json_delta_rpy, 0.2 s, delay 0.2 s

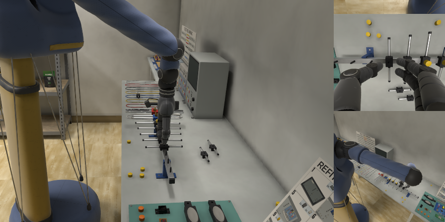R 168 -797 132, 0 0 -100, 62 79 0, 32, tips 0 -28 176, 15 27 178, -15 27 178. Base. Camera -588 -1599 676, 64 67 -37, 74 -67 6

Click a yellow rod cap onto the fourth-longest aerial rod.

{"arm": {"grip": 0.25, "thumb": {"thumb_x": 0.0, "thumb_y": -5.6, "thumb_z": 2.6}, "index": {"index_x": 0.0, "index_y": 5.4, "index_z": 1.5}, "middle": {"middle_x": 0.0, "middle_y": 5.4, "middle_z": 1.7}}}
